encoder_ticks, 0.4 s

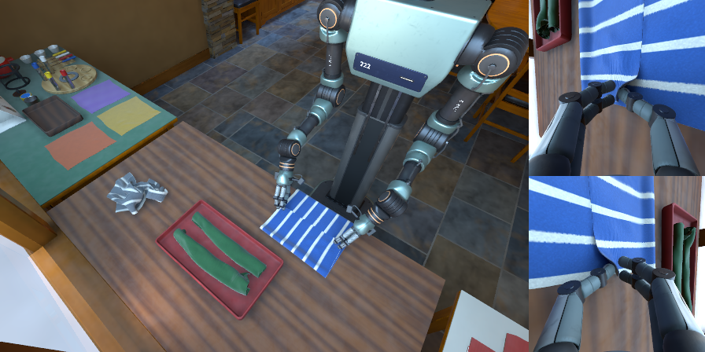R joints -10 -6 91 21 -46 -19, 487 -124 812, 59 32 -74, 79 -1 62, 4, tips 0 -11 145, 12 10 146, -12 10 146. L joints -10 -4 92 23 -47 -20, 487 137 813, 58 -33 -75, -79 1 -61, 3, tips 0 10 144, 12 -10 146, -12 -10 146. Torso joints 836. Base. Camera 979 168 1724, -49 -38 -78, -61 79 0
1929,1976,3085,2283,1530,1831,4,0,-11,145,12,10,146,-12,10,146,1933,2003,3090,2310,1513,1823,3,0,10,144,12,-10,146,-12,-10,146,836,0,0,2048

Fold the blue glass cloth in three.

1929,1976,3085,2283,1530,1831,16,0,-18,145,12,17,146,-12,17,147,1933,2003,3090,2309,1513,1823,16,0,19,146,12,-17,147,-12,-17,147,836,0,0,2048
